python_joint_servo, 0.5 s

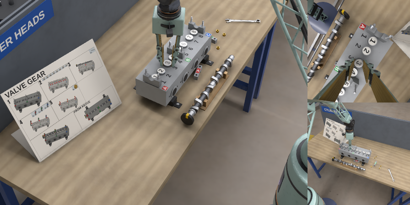R joints 11 33 109 0 39 -124, 736 -132 145, 0 0 -100, 92 40 0, 33. Torso joints 120. Camera 59 1106 1438, 35 -58 -74, -86 -51 0
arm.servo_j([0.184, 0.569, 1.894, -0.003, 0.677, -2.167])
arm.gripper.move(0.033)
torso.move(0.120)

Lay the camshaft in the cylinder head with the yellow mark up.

arm.servo_j([0.184, 0.561, 1.892, -0.003, 0.686, -2.167])
arm.gripper.move(0.044)
